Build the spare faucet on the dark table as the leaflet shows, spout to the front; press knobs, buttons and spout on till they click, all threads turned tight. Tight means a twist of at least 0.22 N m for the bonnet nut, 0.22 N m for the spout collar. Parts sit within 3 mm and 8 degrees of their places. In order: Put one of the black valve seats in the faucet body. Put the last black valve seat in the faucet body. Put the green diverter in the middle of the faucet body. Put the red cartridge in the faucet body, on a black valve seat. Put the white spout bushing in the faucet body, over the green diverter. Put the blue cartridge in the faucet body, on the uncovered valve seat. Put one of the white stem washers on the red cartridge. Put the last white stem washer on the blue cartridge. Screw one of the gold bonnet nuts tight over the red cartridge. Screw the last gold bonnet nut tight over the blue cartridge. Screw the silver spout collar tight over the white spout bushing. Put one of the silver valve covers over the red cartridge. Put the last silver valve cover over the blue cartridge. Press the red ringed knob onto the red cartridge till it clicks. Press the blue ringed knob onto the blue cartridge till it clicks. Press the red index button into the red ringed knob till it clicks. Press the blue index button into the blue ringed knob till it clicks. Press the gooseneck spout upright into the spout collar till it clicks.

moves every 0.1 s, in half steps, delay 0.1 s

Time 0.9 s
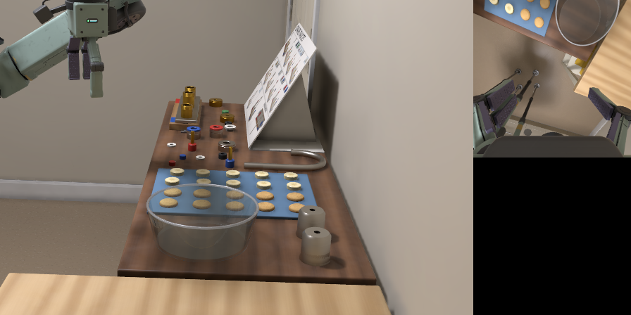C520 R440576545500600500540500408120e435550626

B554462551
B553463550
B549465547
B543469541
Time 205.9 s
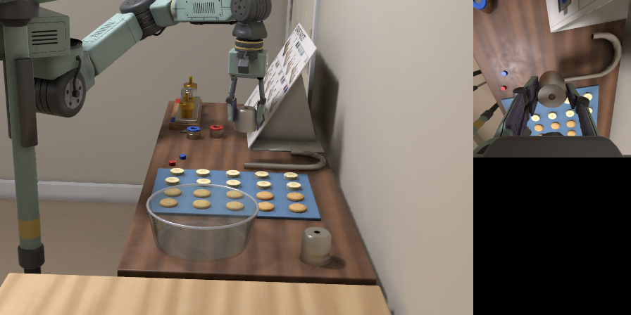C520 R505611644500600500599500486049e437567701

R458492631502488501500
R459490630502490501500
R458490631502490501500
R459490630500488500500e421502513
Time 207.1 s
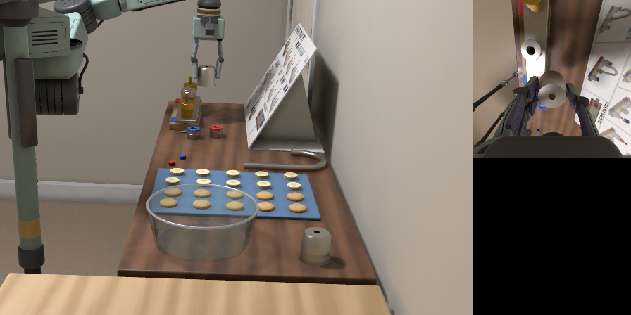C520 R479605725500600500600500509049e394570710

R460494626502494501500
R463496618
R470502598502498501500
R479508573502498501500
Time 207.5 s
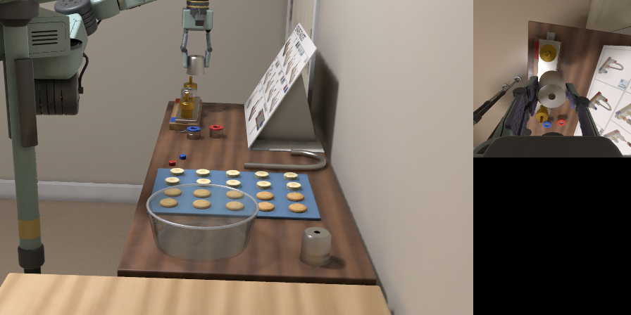C520 R470604751500600499599500513049e395571710

R489514543
R498520518
R502516505
hold
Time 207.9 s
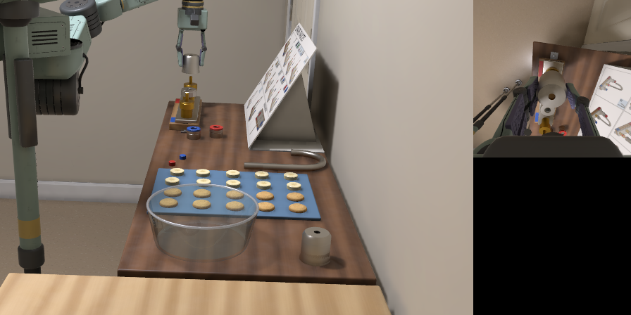C520 R467606761499600500599501514049e397572711

hold
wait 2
R501500498
R501504498
R500510500
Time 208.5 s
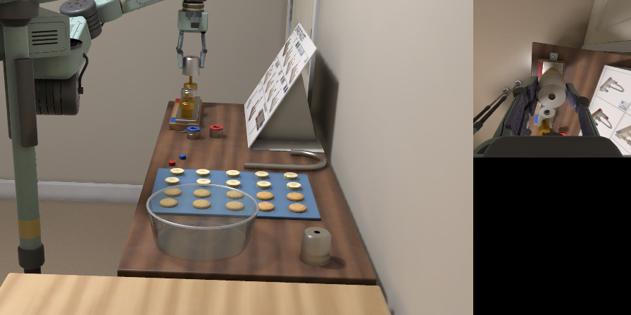C520 R467607761499600500599501514049e397572711

R500518500
R500528500
R500538500
R500546500
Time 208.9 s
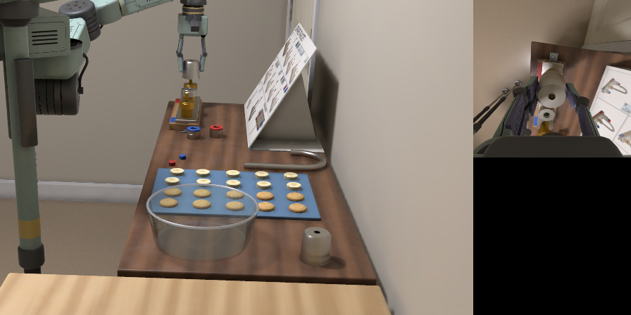C520 R467611761500600500599500514049e396574711

R500548500
R498546499
R500544500
R500534500
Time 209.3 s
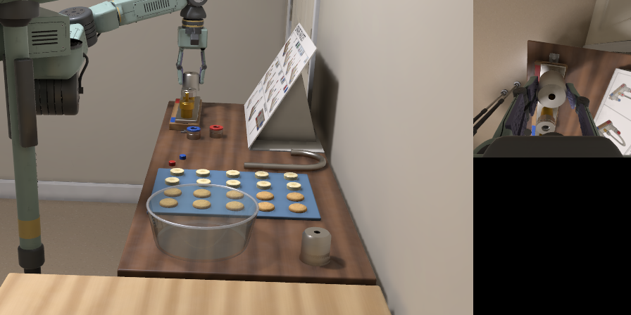C520 R467619761499600500599501514049e394579713

R500522500
R500510500
hold
hold
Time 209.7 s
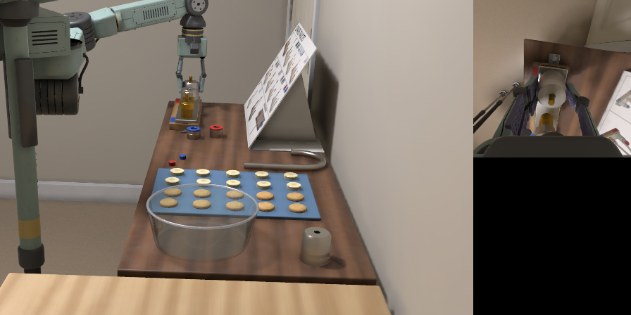C520 R467626761500600500599500514049e393582713

R500500500500500500513
hold
hold
hold
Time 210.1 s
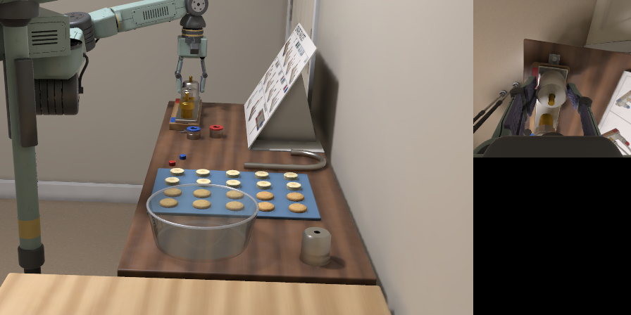C520 R467626761500600500599500514059e393582713

hold
hold
R500478500
R500456500
R500438500
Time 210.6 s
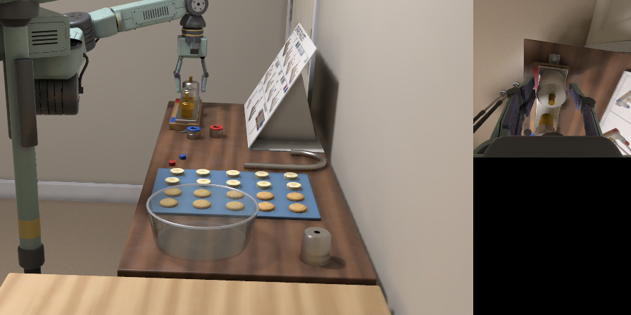C520 R467625761499600500599501514062e393581713

R501438496
R505448485
R510468465500500500504
R519482435
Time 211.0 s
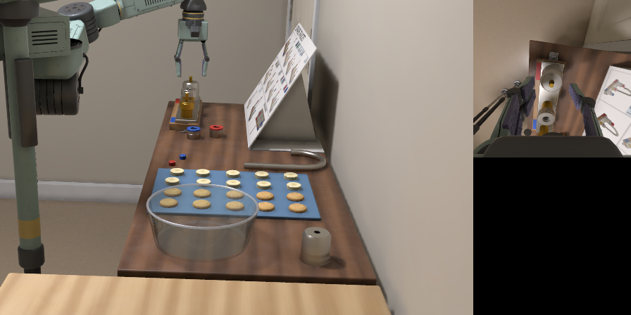C520 R468613760500600500599500514062e395575712

R526488407e476470489
R534494387e477466488
R536498375e486476491
R540504370e498486495
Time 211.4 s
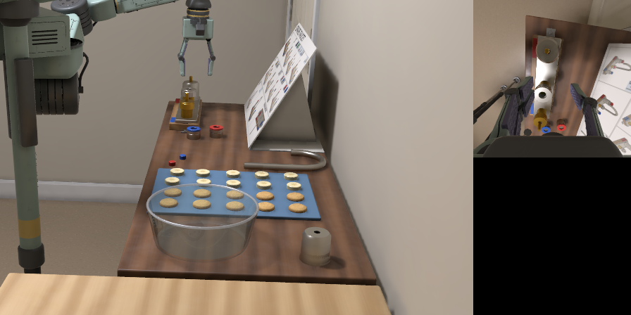C520 R473610743500600501599500514066e391570710

R540504370
R540502370
R539502365e530496500
R540502368e538498501
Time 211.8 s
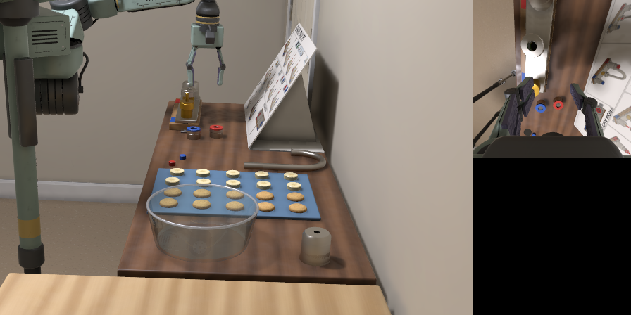C520 R480610716500600501599500514066e392567709

R540504368e547494500
R541502366
R539502365
R540502370
